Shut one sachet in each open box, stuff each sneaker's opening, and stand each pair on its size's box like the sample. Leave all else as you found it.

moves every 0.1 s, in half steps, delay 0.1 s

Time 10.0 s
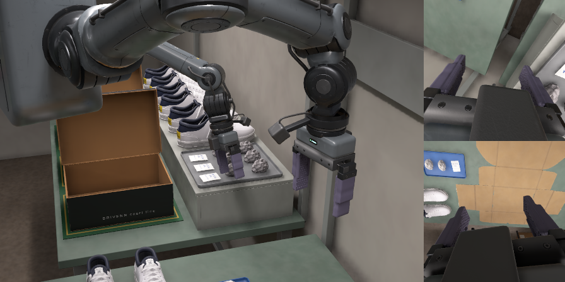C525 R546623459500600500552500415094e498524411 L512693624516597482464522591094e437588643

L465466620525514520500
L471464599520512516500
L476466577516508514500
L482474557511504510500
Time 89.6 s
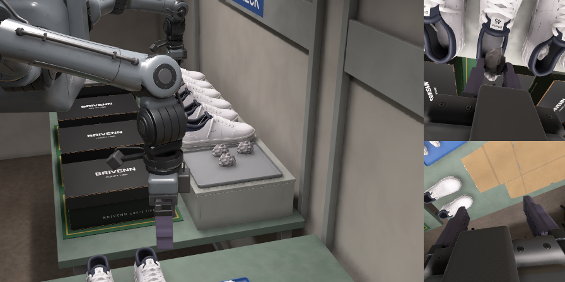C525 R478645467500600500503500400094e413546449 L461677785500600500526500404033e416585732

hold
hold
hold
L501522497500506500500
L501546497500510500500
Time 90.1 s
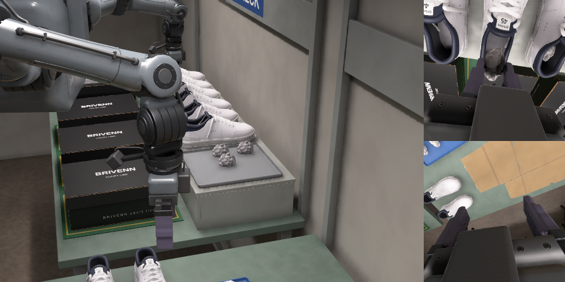C525 R478645467500600500503500400094e413546449 L461678786500600500526500403033e416586732

L499556498
L500554500500504500500
L500544500
L502530499499500498511
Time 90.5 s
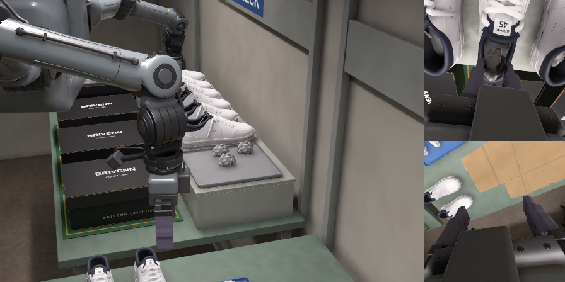C525 R478645467500600500503500400094e413546449 L460690786499600500521500402033e420590731

L500516500
L500508500
hold
hold
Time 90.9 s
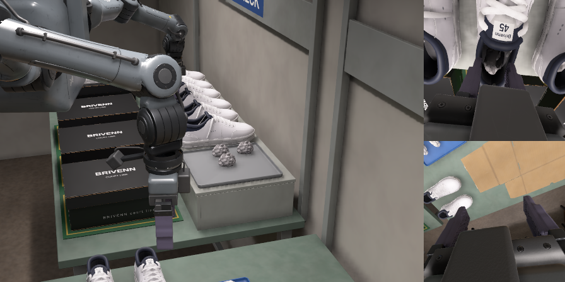C525 R478645467500600500503500400094e413546449 L460693786500600499521499402044e421591730

hold
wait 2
L503472493500500500512
L508446483
L521444458500496500500
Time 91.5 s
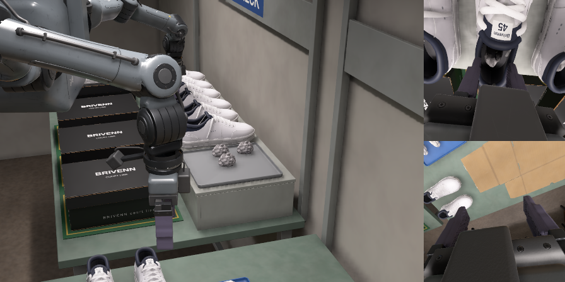C525 R478644467500600500503500400094e413546449 L461689784500600500521500402044e417588732

L532454427500494500500
L539470412500494500500
L543486407500494500500
L543496404498494501500
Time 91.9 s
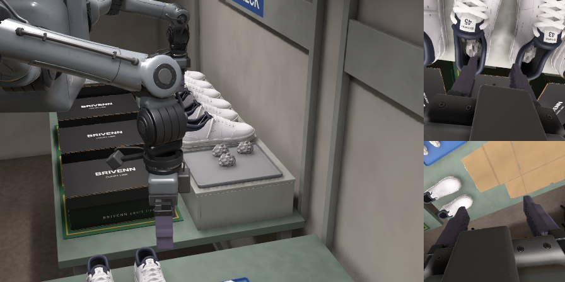C525 R478645467500600500503500400094e413546449 L468680769501600500525500403056e409585733

L544500401498492501500
L545500403500492500500
L543500404500494500500
L543502404498494501500
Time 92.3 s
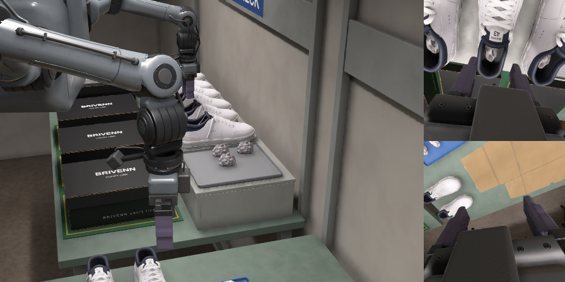C525 R478645467500600500503500400094e413546449 L478680747500600501531501405056e412585733

L543502404498494501500e539494494
L543500404499492498500e543490494
L543498404499492498500
L543500404498494501500
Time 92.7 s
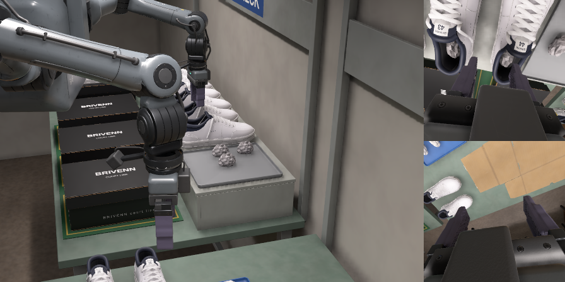C525 R478645467500600500503500400094e413545449 L488680726500600500536500407056e421584731

L543502404498494501500
L544500406500494500500
L543500404500494500500e564498474
L545500403500492500500e568496466
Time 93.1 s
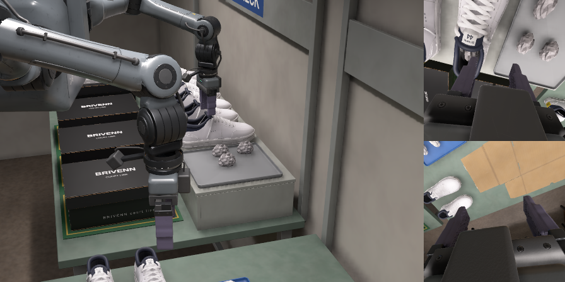C525 R478645467500600500503500400094e413546449 L497680704500600500540500408056e435584726

L544504406500492500500
L541518408500494500500
L537534413500494500500
L531556430
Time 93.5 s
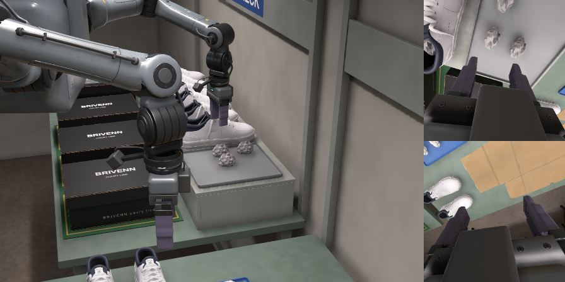C525 R478645467500600500503500400094e413546450 L507683684500600501545501411056e451586716

L522572453497498499500
L511566476e524528475
L503550493
L502526499
